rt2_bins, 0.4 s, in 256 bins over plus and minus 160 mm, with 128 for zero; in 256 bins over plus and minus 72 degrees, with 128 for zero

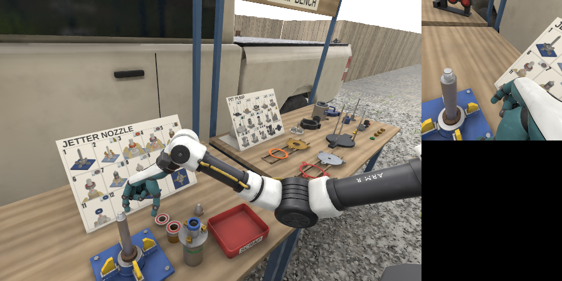R 629 -323 934, 4 37 -93, 99 -11 1, 40, tips 15 9 124, 15 85 126, 6 44 74, -10 40 66, -21 39 60. Base. Camera 436 79 1377, 2 -88 -47, -100 -5 5

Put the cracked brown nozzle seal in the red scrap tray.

0 134 166 114 128 128 127 150 128 128 128 128 128 128 128 128 128 128 128 128 128 128 128 128 128 128
